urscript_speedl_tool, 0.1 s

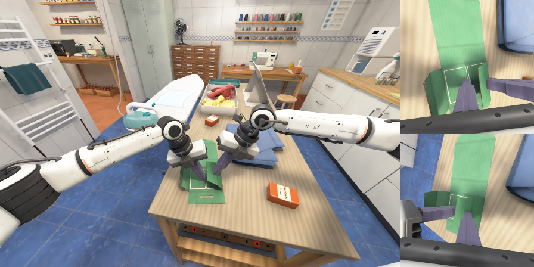R 61 420 320, -42 91 -1, 91 42 2, 0. L 11 458 319, 38 93 2, 92 -38 2, 0. Base. Camera 1314, 0 60 80, 100 0 0

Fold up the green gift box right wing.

speedl(in_tool([-0.002, 0.125, -0.096, -0.09, 0.00, 0.00]), a=5) # right
rq_move(254) # right
speedl(in_tool([0.000, 0.000, 0.000, 0.00, 0.00, 0.00]), a=5) # left
rq_move(254) # left
set_base([0.000, 0.000, 0.00])
